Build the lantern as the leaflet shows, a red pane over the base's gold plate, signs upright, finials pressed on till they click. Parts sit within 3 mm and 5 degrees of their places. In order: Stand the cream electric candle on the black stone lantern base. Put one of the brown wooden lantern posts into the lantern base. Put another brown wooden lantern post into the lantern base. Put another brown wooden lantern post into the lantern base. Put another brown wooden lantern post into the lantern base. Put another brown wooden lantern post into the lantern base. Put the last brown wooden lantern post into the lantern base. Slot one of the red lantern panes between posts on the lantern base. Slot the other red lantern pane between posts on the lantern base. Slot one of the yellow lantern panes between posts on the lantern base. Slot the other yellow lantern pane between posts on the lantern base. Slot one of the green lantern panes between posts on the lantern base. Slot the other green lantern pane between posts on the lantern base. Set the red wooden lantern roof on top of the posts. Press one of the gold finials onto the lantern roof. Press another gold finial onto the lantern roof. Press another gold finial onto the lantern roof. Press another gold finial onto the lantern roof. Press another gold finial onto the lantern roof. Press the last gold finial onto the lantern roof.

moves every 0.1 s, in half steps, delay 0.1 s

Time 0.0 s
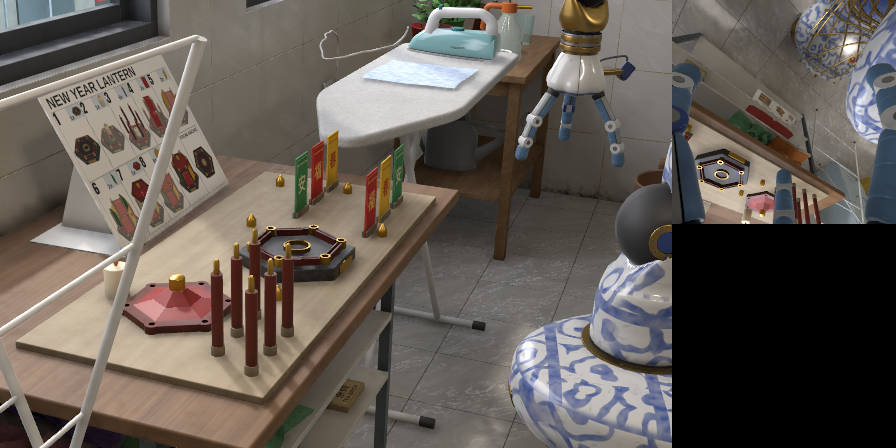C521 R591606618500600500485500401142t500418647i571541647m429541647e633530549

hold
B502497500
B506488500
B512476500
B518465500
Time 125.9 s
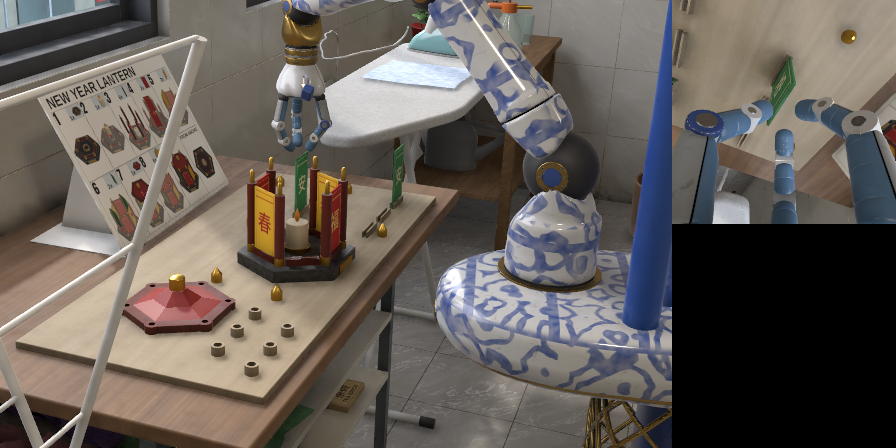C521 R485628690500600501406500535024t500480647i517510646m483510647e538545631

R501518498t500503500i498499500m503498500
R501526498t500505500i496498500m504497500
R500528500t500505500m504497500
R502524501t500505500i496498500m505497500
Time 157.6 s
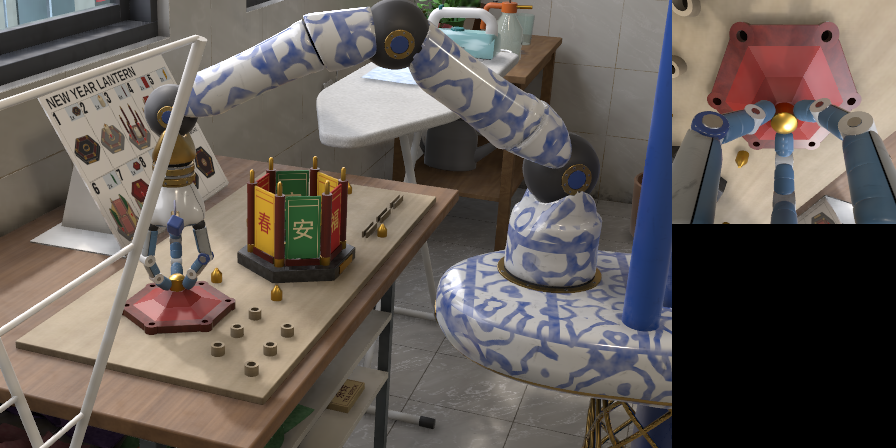C521 R444650584499600500406499535021t500482648i516509647m483510647e520558589

Rt500506497i495497497m503498498
Rt500514495i487492493m511494494
R500500500t500516494i482490491m514492492
Ri483490491
Rm514491492
R499496502
R501478504
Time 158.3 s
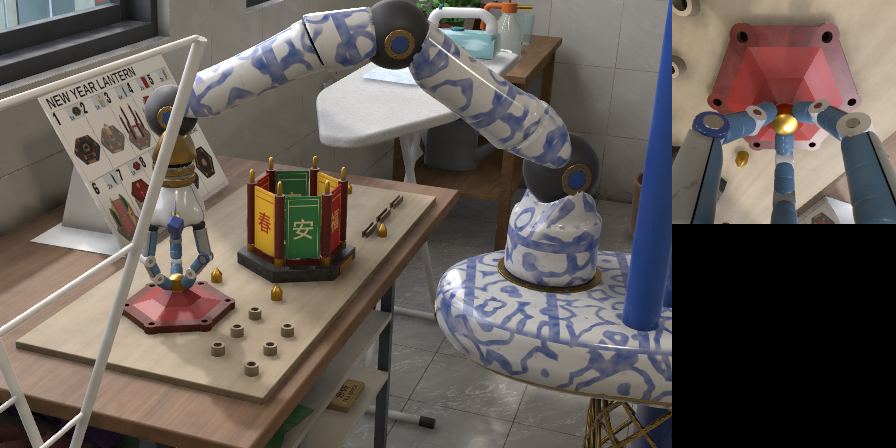C521 R443650584499600500406499535018t500484647i514509647m484509646e520558589

R502456509
R506428518i483489490m516490491
R509408527
R514400533t500516492i481488488m518489489
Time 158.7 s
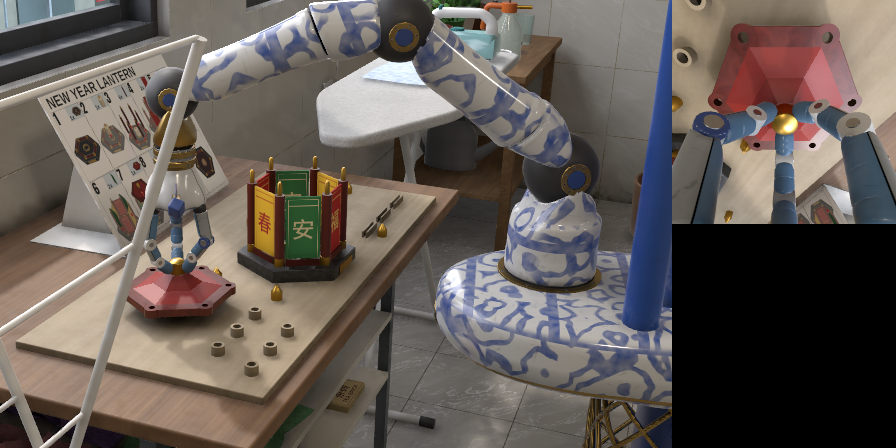C521 R444639587499600500406499535018t500484647i514509647m484509646e524553591

R519402536t500517491i479486486m520488488
R524404542t500518491i478486485m521488487
R531408546502500499500
R540418552
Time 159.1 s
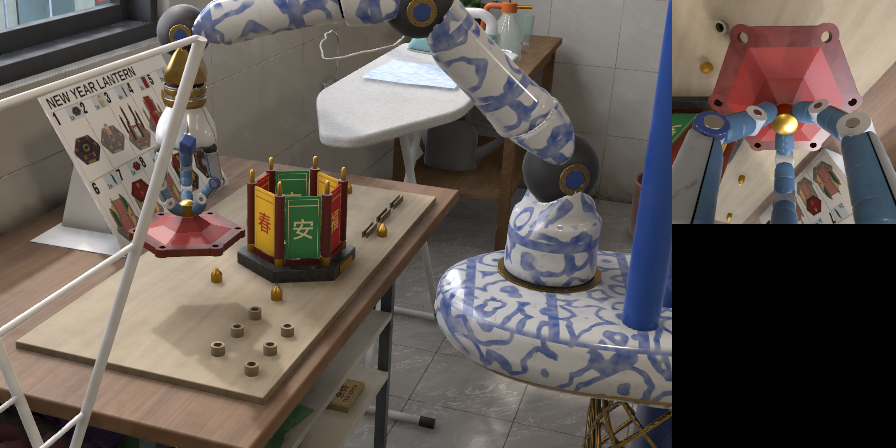C521 R448619594499600500406499535018t500485647i514509647m485510646e531546595

R549426559
R557440565
R565456567
R572474571
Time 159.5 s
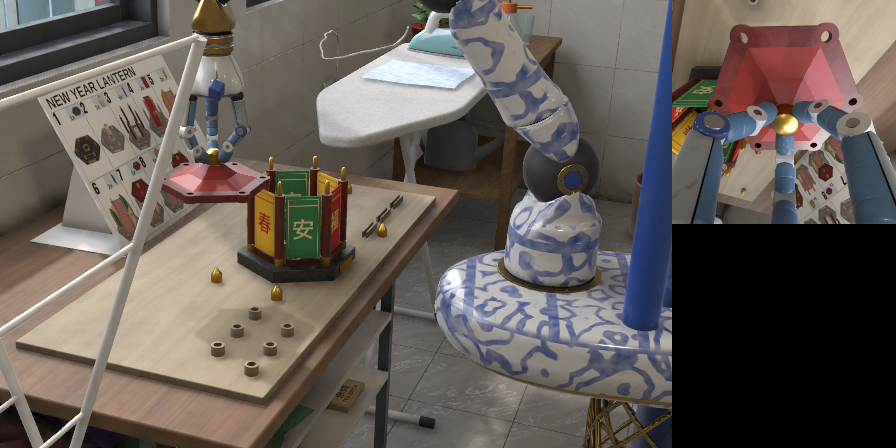C521 R457606605499600501406499535017t500485647i514509647m485510646e539539599

R576488572
R576498572
R576504570
R571508567
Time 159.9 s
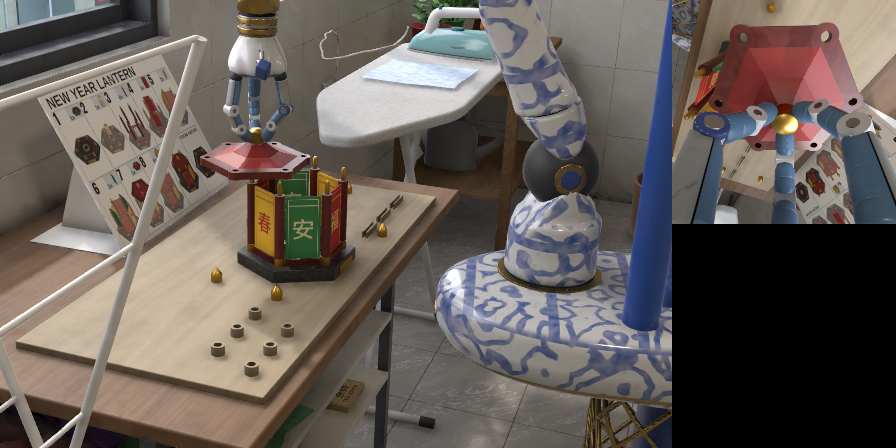C521 R472603620499600500406499535017t500485647i514509647m485510646e553532604

R562510556
R542514538
R522514520i478488486m520486486
R508508508
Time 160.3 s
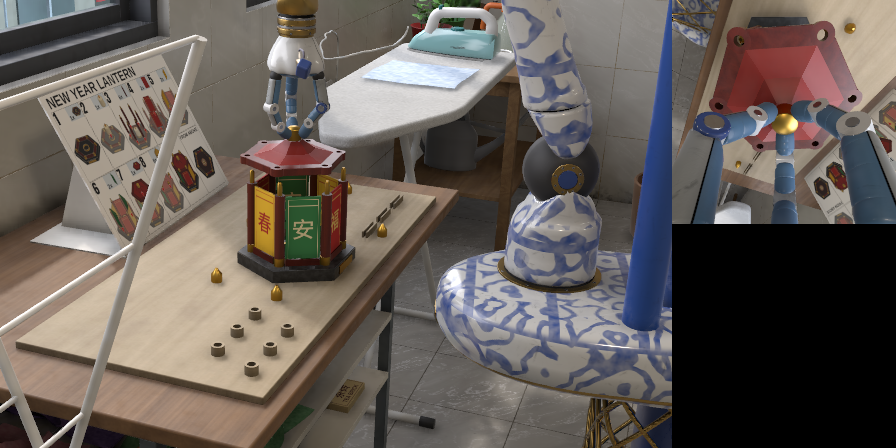C521 R485605632499600500406499535017t500485647i515507646m485510646e562528606

hold
hold
hold
Ri477489486
R501502498498504499500
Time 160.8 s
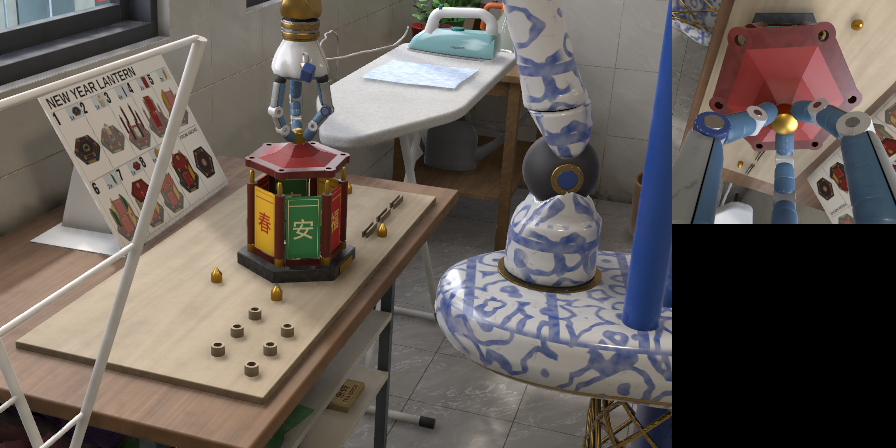C521 R486607633500600501406500535017t500485647i515507646m484510646e562528607

R501506498498510499500
R500508500498508499500
R500510500
R500510500
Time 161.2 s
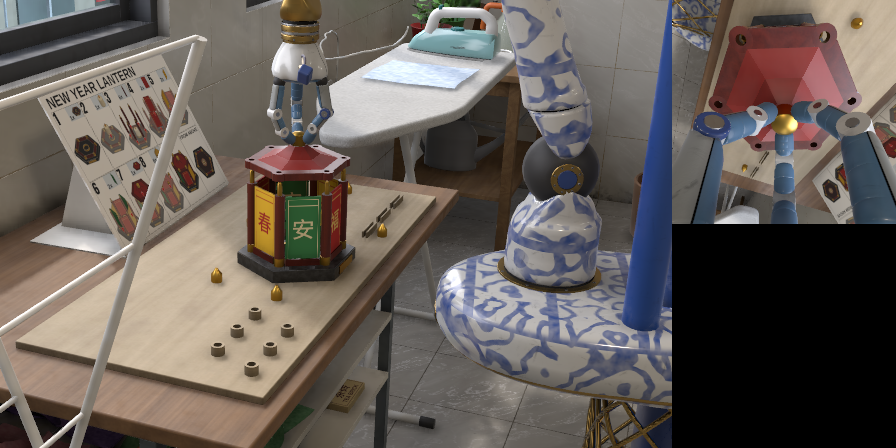C521 R486608633500600499408500539017t500485647i514508646m484509646e562529607

R500510500
R502510501
R502510501
R500510500
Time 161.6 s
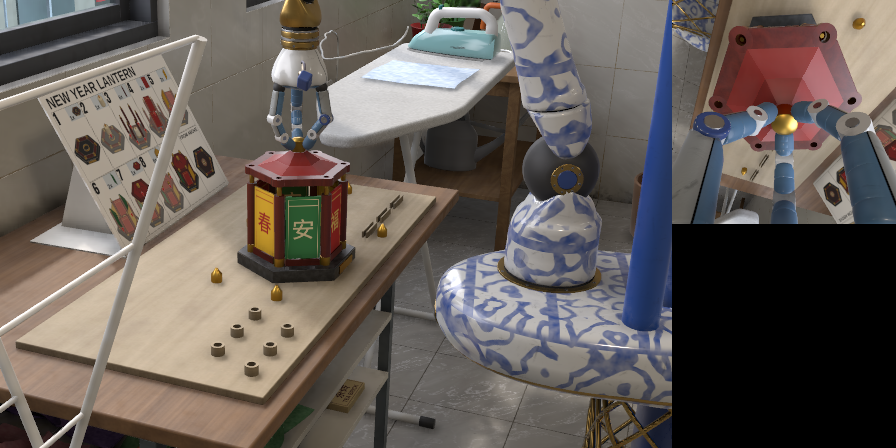C521 R486611633500600499408500539017t500485647i514508646m484509646e561529607

R500512500
R500512500
R500510500
R500508500
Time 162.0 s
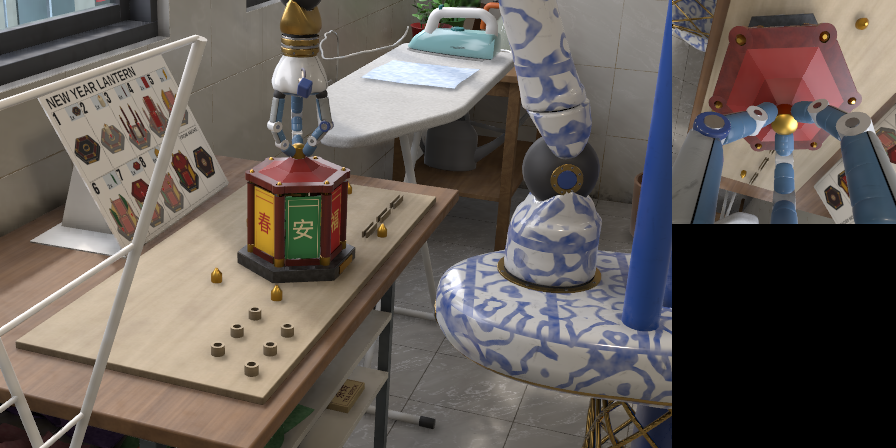C521 R486613633500600499408501539017t500485647i514508646m484509646e561529607

hold
Ri477490486
R500500500
hold
Rt500513494i483492490m516489490
Rt500504498i494497497m506496497
Rt500499500i501500500m499500500
Rt500499500i501501500m499500500
Rt500499500i501501500m499501500
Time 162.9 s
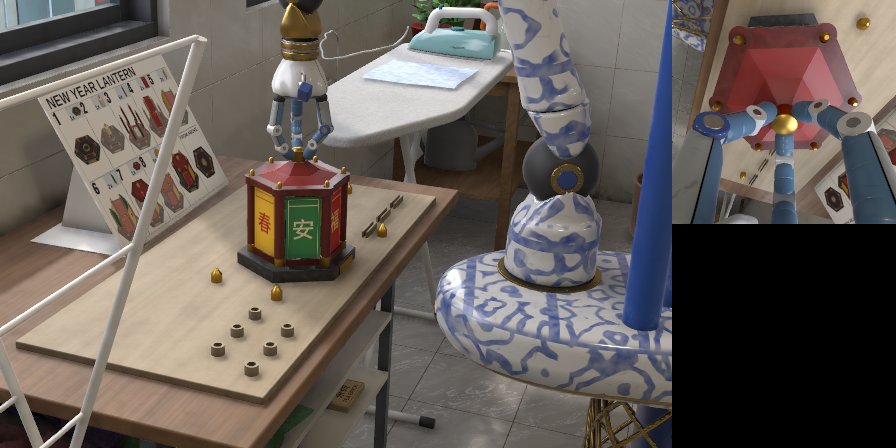C521 R486614633500600499408500539022t500483647i516509647m482511647e560529607

Rt500498500i501501500m499501500
Rt500493500i505503500m495503500
Rt500490500i507504500m492504500
R500496500t500498500i502501500m498501500
R501478498500498500500t500501500m501499500
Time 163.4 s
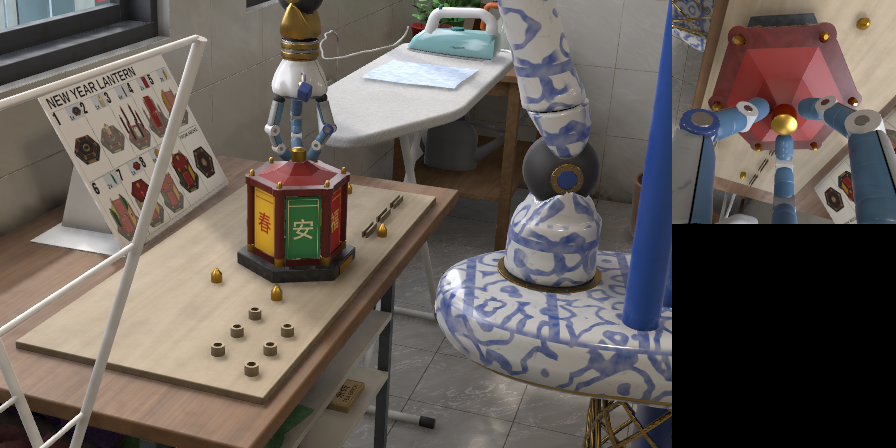C521 R486614633500600499408500539035t500475647i521512647m477514646e560529607

R499456496500494500500i499499500m504498500
R497438481500490500500
R492438459500488500500
R488464430500486500500
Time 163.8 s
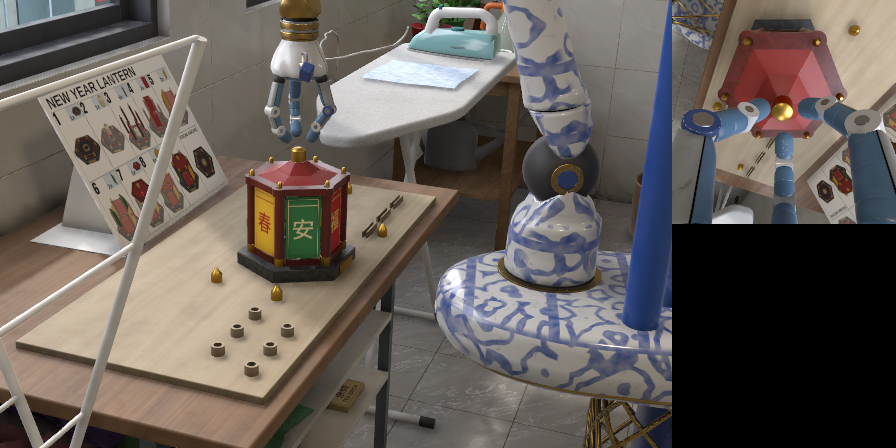C521 R485603628500600499406500533030t500477647i520511647m480512647e563528606

R484496411500484500500
R483522402500484500500
R483542402500482500500
R484562413500482500500
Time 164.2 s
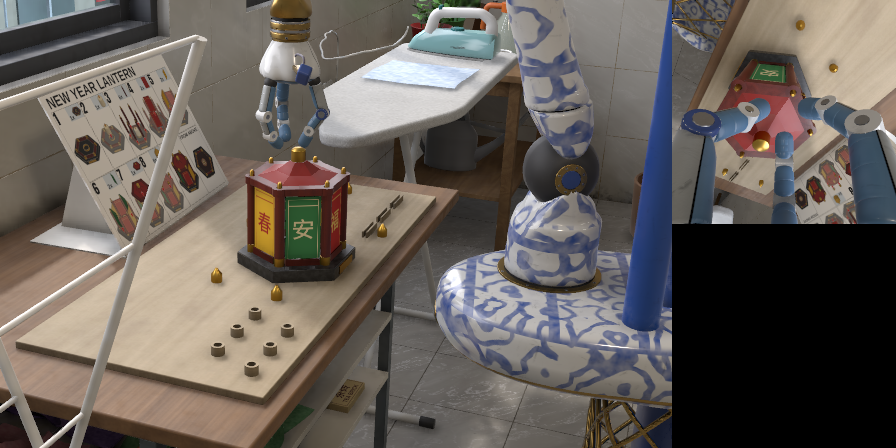C521 R482606609500600500402500522030t500477647i520511647m480512646e562528602

R486574428500484500500
R491588448499484502500e471510478
R493598465499482502500
R497606481499482502500
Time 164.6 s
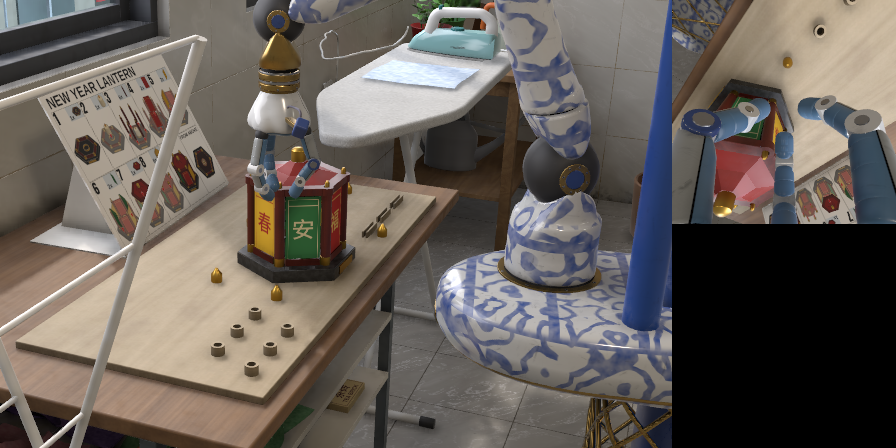C521 R480622598500600501401500511030t500477647i520511647m480512646e558530599

R500606494499484502500
R500600500498484501500
R500590500499486502500
R501564502500490500500
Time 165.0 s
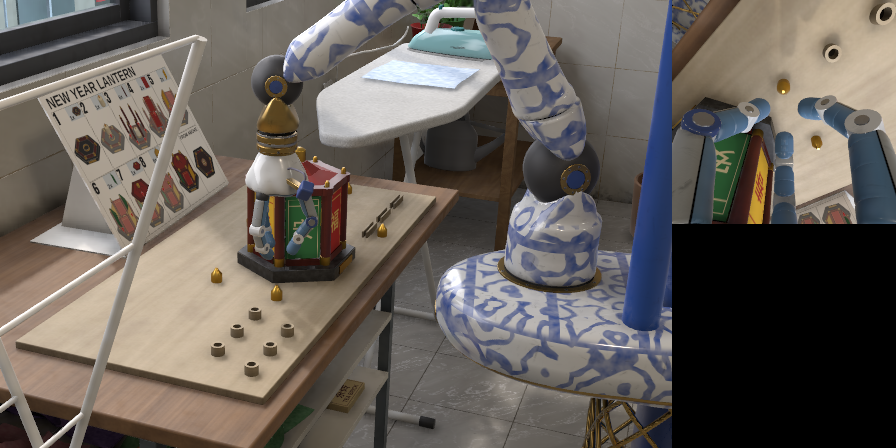C521 R479643596500600500400500499030t500477647i520511647m480512646e549534597

R501538502
R499516502
R500504500499500502500
hold
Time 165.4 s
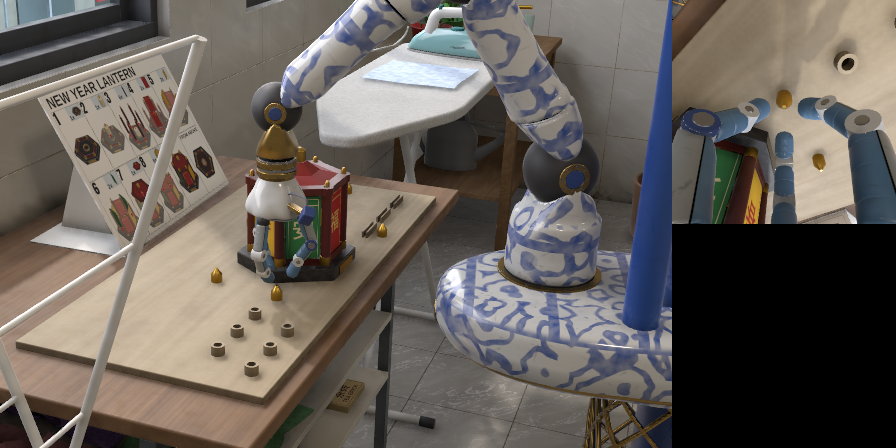C521 R480651596500600501400500496030t500477647i520511647m480512646e544536596

hold
R500510500
R500522500
R500532500
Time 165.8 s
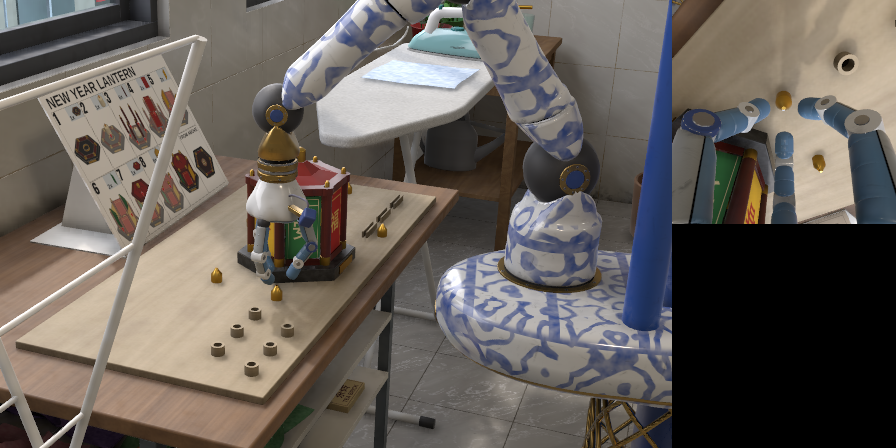C521 R480653596499600501400500496030t500477647i520511647m480512646e543537596

R500534500t500504500i497499500m502498500
R502528501t500506500i495498500m504497500
R500518500t500506500i495498500
R500508500t500506500i495497500m504498500
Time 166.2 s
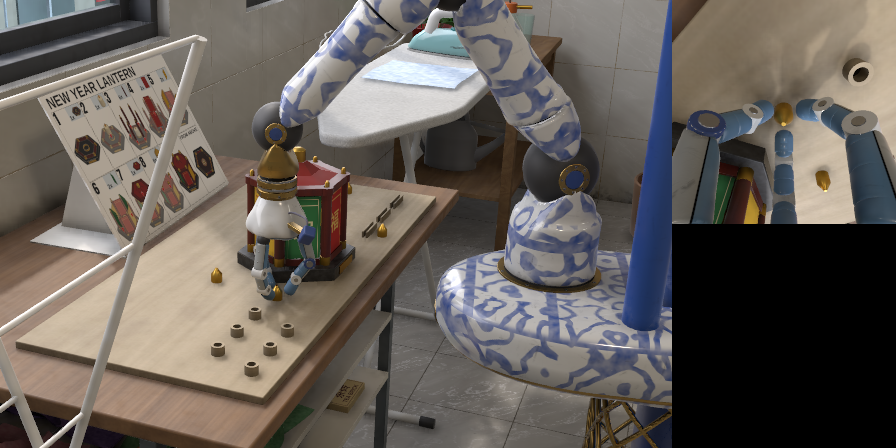C521 R480659596499600501400500496021t500483647i516510647m483510647e539539596

Rt500506500i495497500m504498500
Rt500506500i495497500m504498500
Rt500502499i498499499m501499499
Rt500510494i488493492m512493493
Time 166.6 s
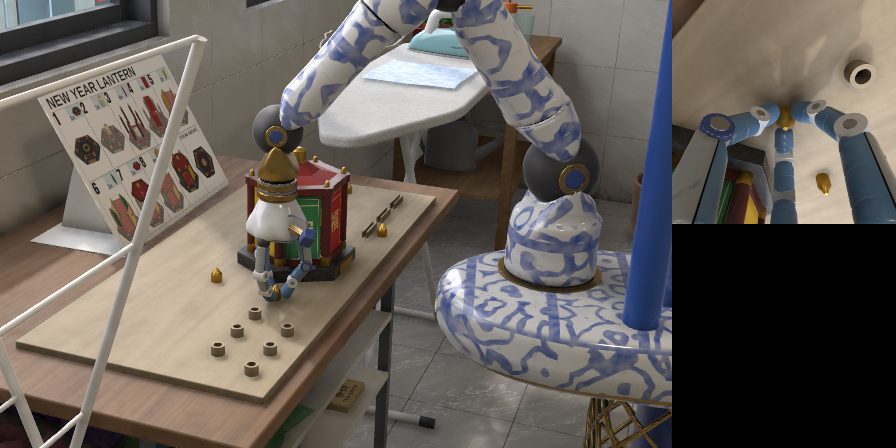C521 R480659596499600501400499496015t500487648i514508648m485509647e539539596

Rt500518489i478487484m522487485
Rt500523485i472483478m528484479
Rt500522486i473484479
R500496500i473484480
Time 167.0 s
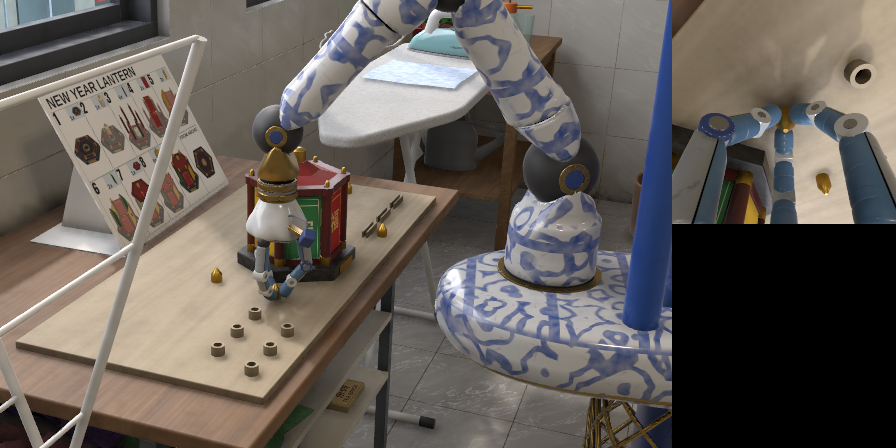C521 R480659596499600501400499496011t500489646i512507646m486508646e539539596

R502476501500506500500t500521487
R501448502500512500500
R500418500500522500500t500516491i479487486m521488486
R500396500500528500500
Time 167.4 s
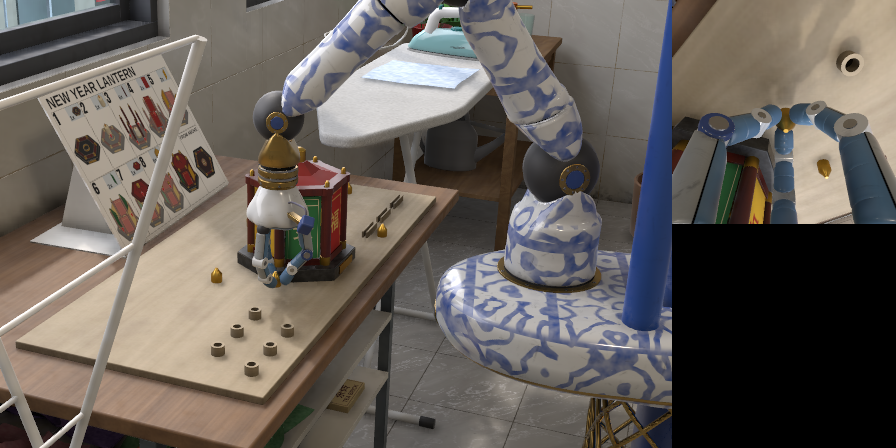C521 R480649596499600500400499504011t500489646i512508646m486508646e545536596

R501386502501532498500t500518490i477486484m524487484
R505384505501534498500t500520488i474484481m526485481
R512388516501534498500t500521487i473484480m528484480
R525396531501534498500
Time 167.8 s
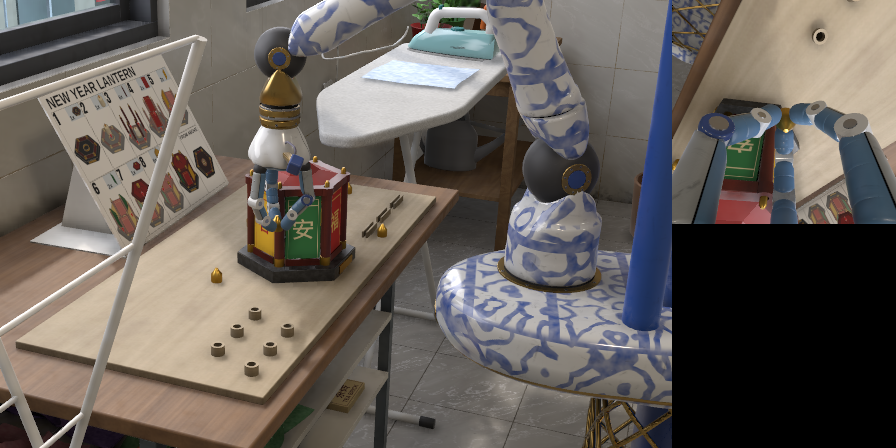C521 R481626597499600500404499528011t500489646i512507646m486508646e557530598

R543420555501534498500
R558448571501532498500
R564476579501532498500
R562494577501530498500
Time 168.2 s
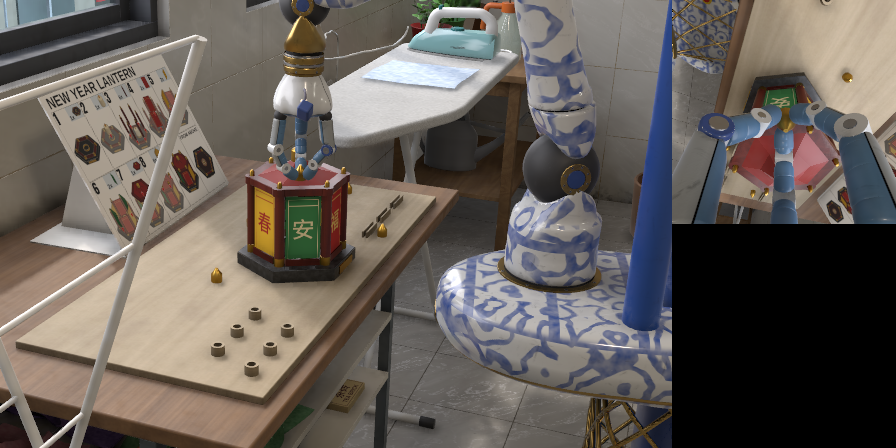C521 R491613611499600500413499549011t500489646i512507646m487508646e570526603

R543510555501520498500
R523516529501510498500
R510512511t500519489i476486483m525486483
Rt500515492i481489488m520489488
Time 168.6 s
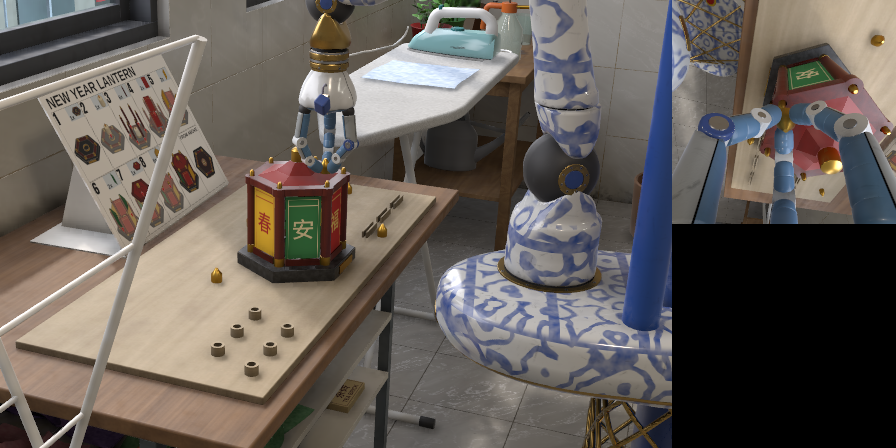C521 R498615619500600500418500558011t500489646i512507646m486508646e574526604

hold
hold
hold
R501504498
R503508497
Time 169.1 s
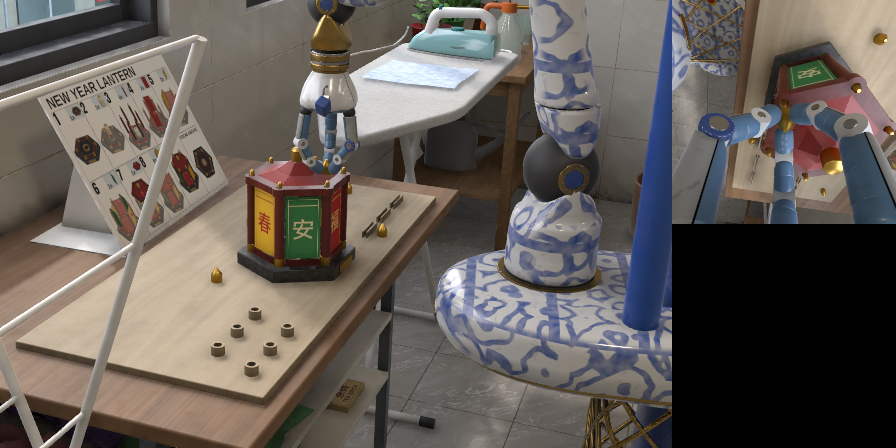C521 R498615619500600500418500558012t500488646i512507646m486508646e574526604

R503510497
R502510499
R500512500
R500512500
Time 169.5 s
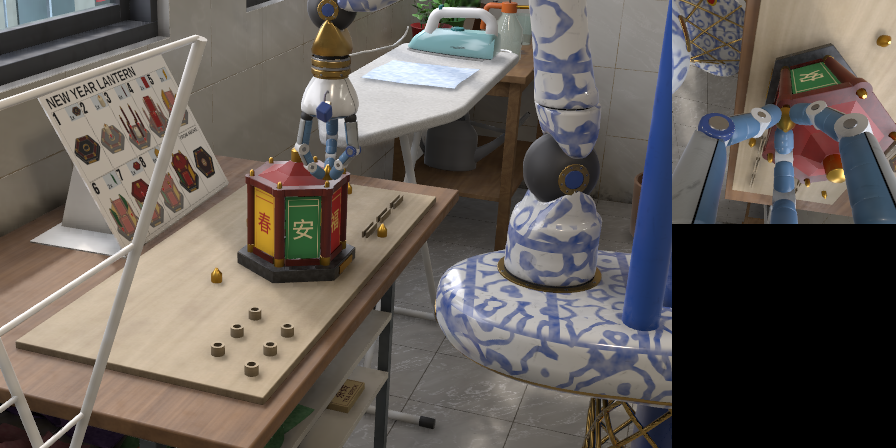C521 R498618618500600500418500558012t500488646i512507646m486508646e574526604

R500512500
R500510500
R500512500
R500512500
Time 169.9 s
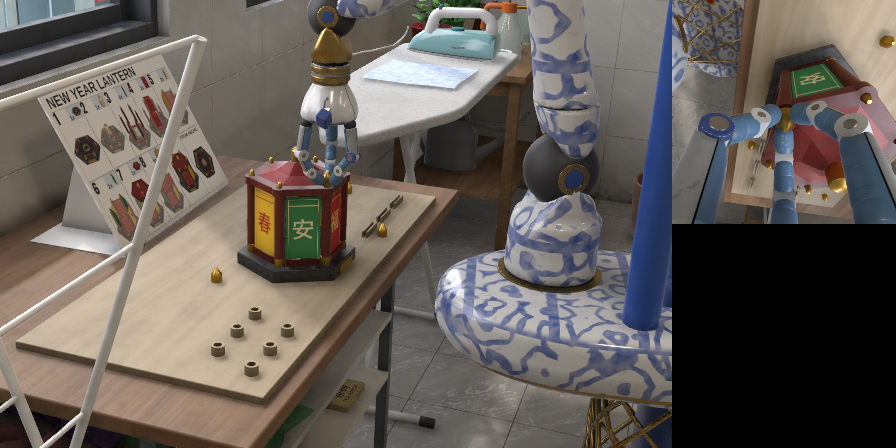C521 R498620618500600500418500558012t500488646i512507646m486508646e573526604

R500512500t500516491i479488486m522489486
R500516500t500518490i477486484m525487484
R500518500500500500500t500520488i474485481m527486481
Rt500522487i473484480m527484481
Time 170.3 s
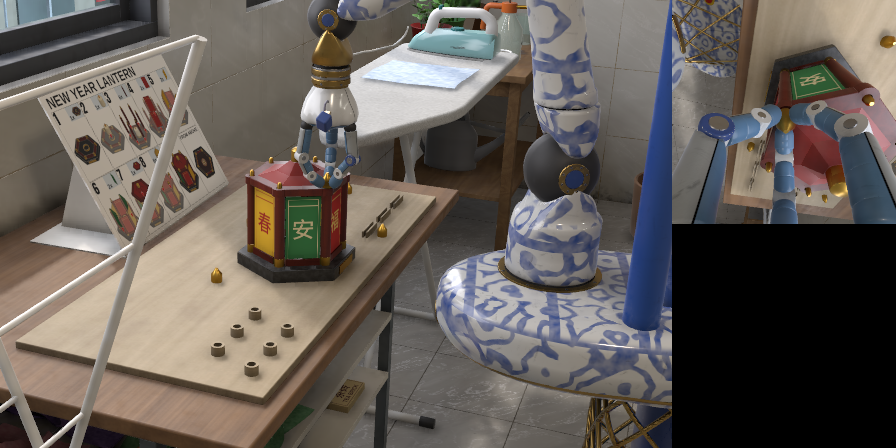C521 R498621618499600500418499558011t500489646i512507645m487508645e572526604

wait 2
R500508500t500512493i484490490m516491491
R500500500t500501499i498499499m502499499
Rt500499500i501500500m500501500
R500500500500498500500t500499500i501501500m499501500
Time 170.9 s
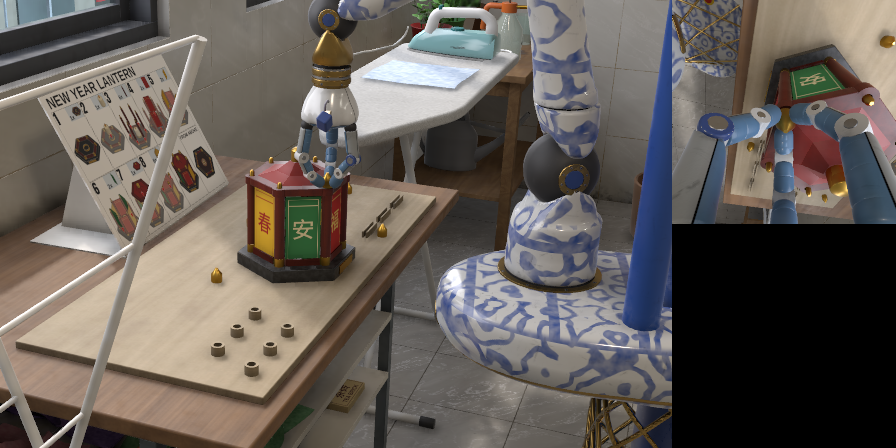C521 R498621618499600500418499558014t500487646i513508646m485508646e573526604

Rt500499500i501501500m499501500
Rt500498500i501501500m499501500
Rt500491500i506503500m494503500
R500498500m494504500
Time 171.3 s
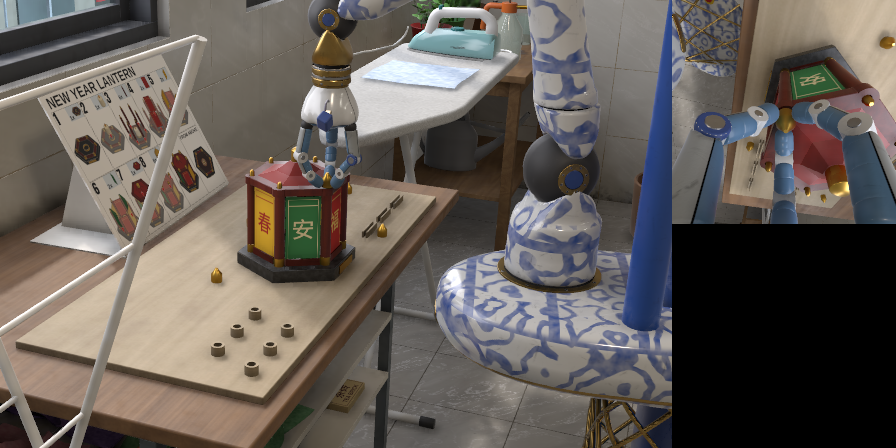C521 R498621618499600501418499557018t500485646i514509646m484510646e573526604

R496480499m496502500
R488462499500498500500m500500501
R458458495500494500500
R426466489500492500500
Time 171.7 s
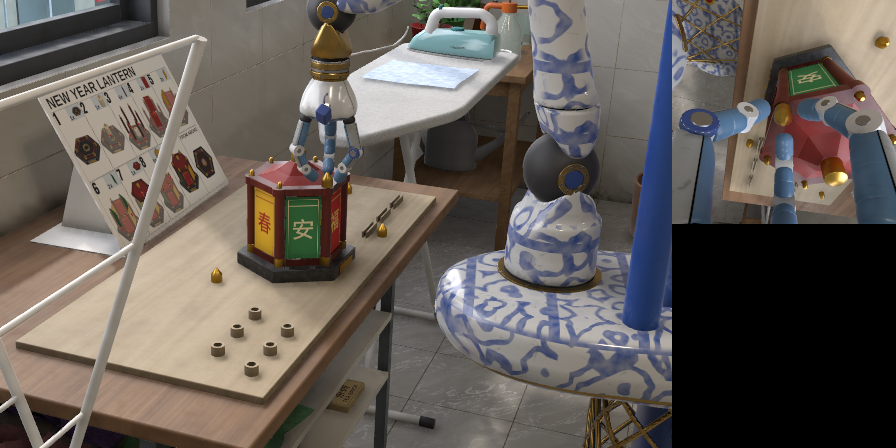C521 R496616618499600500417499556030t500477646i520512646m479512646e571526604

R403484484500490500500
R391498483500488500500
R391516483500488500500
R396534485499488502500
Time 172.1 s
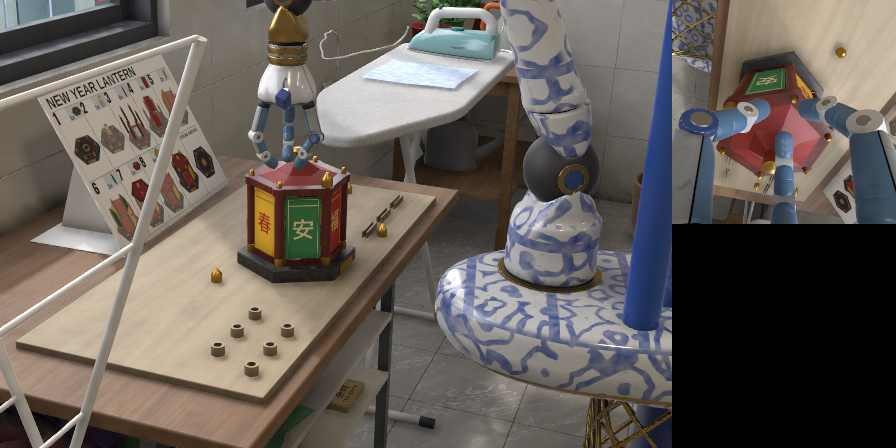C521 R476613615500600501413500550030t500477646i520512646m480512647e552532601

R410560486499488502500
R428582489499488502500
R448598492499490502500
R464604496499490504500
